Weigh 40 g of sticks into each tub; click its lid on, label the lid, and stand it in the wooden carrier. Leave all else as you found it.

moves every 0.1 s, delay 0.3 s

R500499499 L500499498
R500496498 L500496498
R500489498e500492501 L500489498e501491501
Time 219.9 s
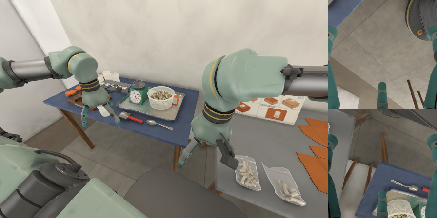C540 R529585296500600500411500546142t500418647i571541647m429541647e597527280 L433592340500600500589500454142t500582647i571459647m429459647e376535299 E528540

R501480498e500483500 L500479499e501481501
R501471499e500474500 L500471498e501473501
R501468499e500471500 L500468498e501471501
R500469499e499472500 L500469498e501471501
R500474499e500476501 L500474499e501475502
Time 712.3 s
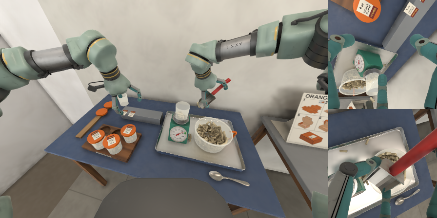C540 R559583370545583532552505415089t500489647i568541644m446542645e582512305 L457581352506596526429486569097t500556647i549472647m451472647e392533302 E500540

R551536486499501505500
R543531489499501504500
R529525493
R516522496
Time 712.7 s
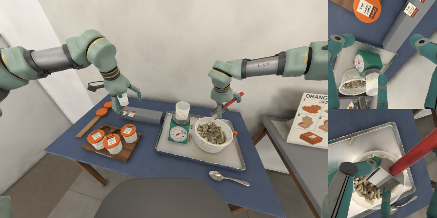C540 R578597364540587529551506414089t500489647i568541644m446542645e603522301 L457580352506596526429486569097t500556647i549472647m451472647e392533302 E500540

R508523500
R508524501
R511520503
R514511503
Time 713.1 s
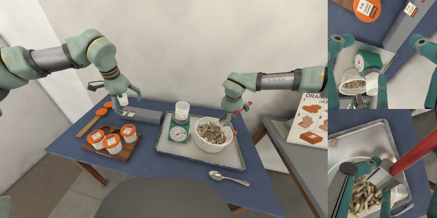C540 R589607362537588528550507413089t500489647i568541644m446542645e613530296 L456580352506596526429486569097t500556647i549472647m451472647e392533302 E500540

R515501504e508512497
R514495503
R511492502
R510491502
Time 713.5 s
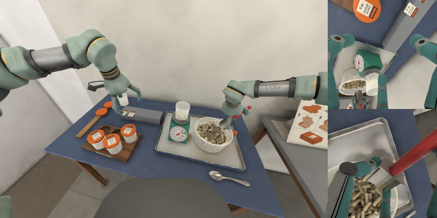C540 R593614363537588528550507413089t500489647i568541644m446542645e615535297 L457580352506596526429486569097t500556647i549472647m451472647e392533302 E500540

R509491502
R509491502
R509491502
R509491502
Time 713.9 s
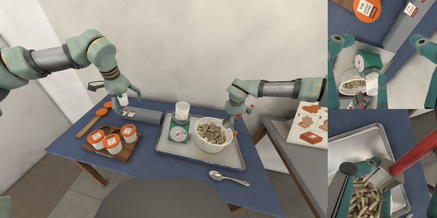C540 R597613364537588528550507413089t500489647i568541644m446542645e617537295 L457580352506596526429486569097t500556647i549472647m451472647e392533302 E500540

R506490501
R501488500
R492485496
R482483493
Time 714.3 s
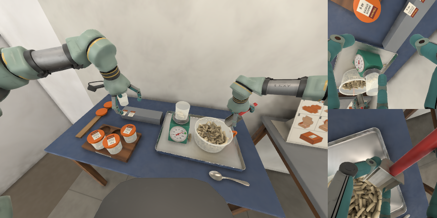C540 R601611365537588528550507413089t500489647i568541644m446542645e618536294 L456580352506596526429486569097t500556647i549472647m451472647e392533302 E500540

R473481490
R469480490
R470481490
R475484491
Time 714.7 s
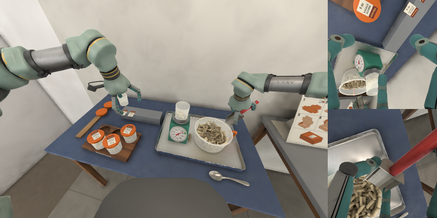C540 R599607365537588528550507413089t500489647i568541644m446542645e618534293 L456580352506596526429486569097t500556647i549472647m451472647e392533302 E500540

R484489493
hold
hold
hold
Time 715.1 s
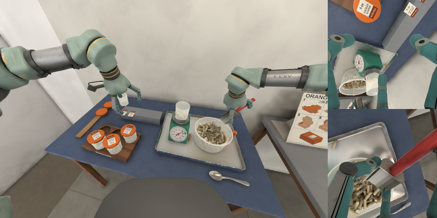C540 R590601362537588528550507413089t500489647i568541644m446542645e614529295 L457580352506596526429486569097t500556647i549472647m451472647e392533302 E500540

hold
hold
R499498499
R498498499
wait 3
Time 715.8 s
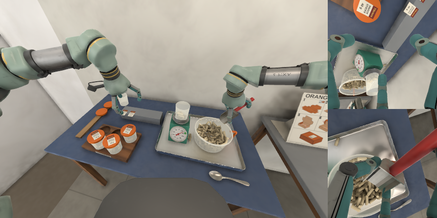C540 R588600361537588528550507413089t500489647i568541644m446542645e613528295 L457580352506596526429486569097t500556647i549472647m451472647e392533302 E500540

R497499494500508500500
R494500489499517499500
R490501483498527497500
R488501480497532496500
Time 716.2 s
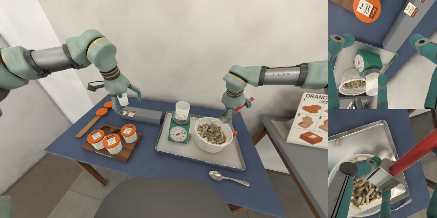C540 R588600361537588528549507413089t500489647i568541644m446542645e613528295 L457580352506596526429486569097t500556647i549472647m451472647e392533302 E500540

R487502478496535496500
R487501477496536496500
R488502477496537496500
R488502477497537496500
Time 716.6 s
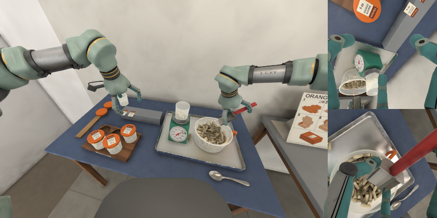C540 R585600356546588513521504402089t500489647i568541644m446542645e607527300 L457580352506596526429486569097t500556647i549472647m451472647e392533302 E500540

R488502477497537496500
R488501477497537496500
R489502476496537496500
R489502477496537496500
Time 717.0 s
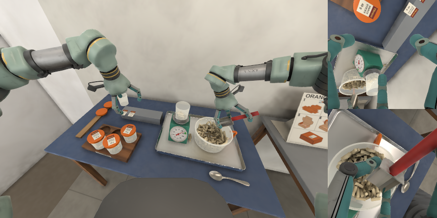C540 R581601347550586488478499402089t500489647i568541644m446542645e599527306 L457580352506596526429486569097t500556647i549472647m451472647e392533302 E500540

R490502476496537496500
R490502477496536496500
R490502476497536496500
R490502476497536496500
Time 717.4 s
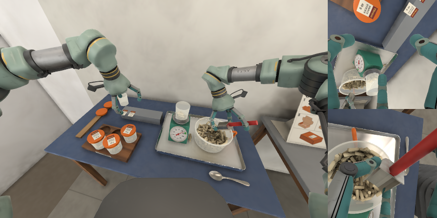C540 R577602339544582464439498421089t500489647i568541644m446542645e595530309 L457580352506596526429486569097t500556647i549472647m451472647e392533302 E500540

R490502476497537496500
R491502476496536497500
R492502478497533497500
R493501481497527498500
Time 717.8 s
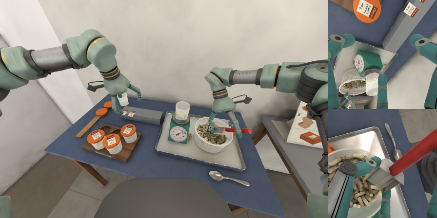C540 R573603332530579447414499449089t500489647i568541644m446542645e598535310 L457580352506596526429486569097t500556647i549472647m451472647e392533302 E500540

R495500488498518498500
hold
R499499498
hold
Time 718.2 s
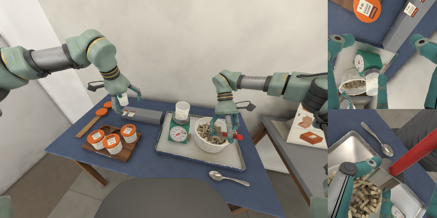C540 R569604324508576435401501490089t500489647i568541644m446542645e605542307 L456580352506596526429486569097t500556647i549472647m451472647e392533302 E500540

hold
R501515504
R502531511
R502545516
